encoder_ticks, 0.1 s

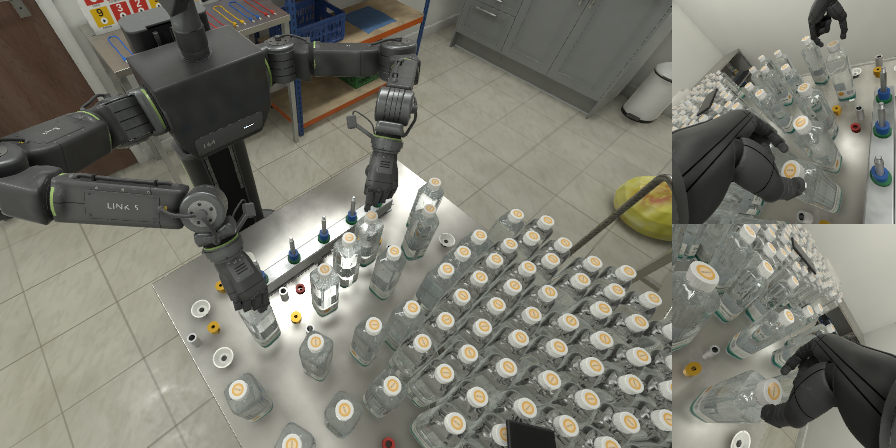R joints 125 45 -123 111 72 -63 61, 553 -198 221, 1 -17 -98, 100 9 -1, 26, tips 13 12 105, 13 66 105, 5 36 62, -8 34 56, -18 32 50. L joints 95 51 -81 104 95 -64 16, 524 121 249, -10 -10 -99, -75 67 0, 21, tips 13 -16 105, 13 -63 106, 5 -36 62, -8 -34 55, -18 -33 50. Torso joints 693. Base. Camera 831 -242 823, -43 38 -82, 64 77 3
3469,2563,651,3310,2869,1329,2746,26,13,12,105,13,66,105,5,36,62,-8,34,56,-18,32,50,3129,2623,1126,3236,3126,1320,2230,21,13,-16,105,13,-63,106,5,-36,62,-8,-34,55,-18,-33,50,693,0,0,2048

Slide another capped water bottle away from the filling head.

3449,2569,642,3318,2838,1341,2763,23,13,15,105,13,63,105,5,36,62,-8,34,56,-18,32,50,3129,2623,1126,3237,3126,1320,2230,21,12,-16,105,13,-63,106,5,-36,62,-8,-34,54,-17,-33,49,693,0,0,2048
